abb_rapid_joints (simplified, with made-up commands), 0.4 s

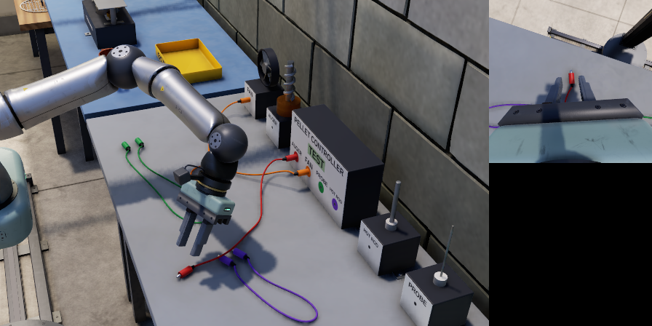R joints -9 75 -82 86 44 79 85, 433 -367 72, -45 -21 -87, -41 91 -1, 32. Torso joints 472. Base. Camera 186 -1316 925, 30 78 -56, 93 -35 1
MoveAbsJ [-8.6,74.5,-81.8,86.2,43.8,78.9,85.2], v10, fine, tool0;
g_MoveTo 32.2;
Set_torso [472.1];
Set_base [0.0,0.0,0.0];

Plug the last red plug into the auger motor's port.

MoveAbsJ [-8.4,74.9,-81.3,86.3,44.1,78.5,85.4], v20, fine, tool0;
Set_base [0.0,0.1,0.0];
